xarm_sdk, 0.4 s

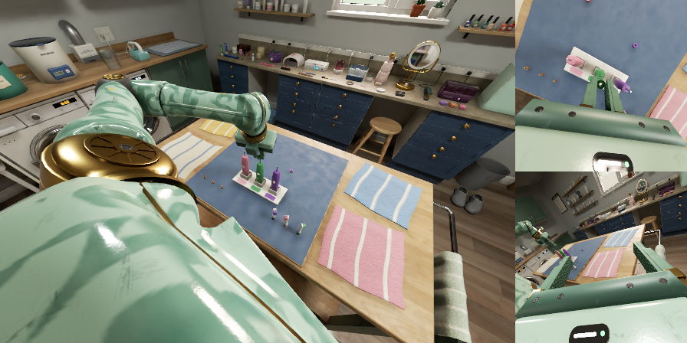R 311 -328 247, 70 71 -4, 69 -69 -22, 110. L 369 382 202, 29 17 -94, 52 -86 0, 15. Base. Camera 88 60 602, 43 50 -75, 76 -65 0
right.set_servo_cartesian([311.0, -328.4, 247.2, -100.8, -76.8, -34.0])
right.set_gripper_position(850)
left.set_servo_cartesian([368.8, 382.2, 201.9, 179.9, -19.8, 31.1])
left.set_gripper_position(114)
base.move(0.0, 0.0, 0.0)

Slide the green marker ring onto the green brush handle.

right.set_servo_cartesian([311.3, -328.4, 246.9, -100.9, -76.8, -33.9])
left.set_servo_cartesian([372.4, 385.2, 199.7, 179.9, -19.8, 31.0])
left.set_gripper_position(0)
base.move(0.0, 0.1, 0.0)
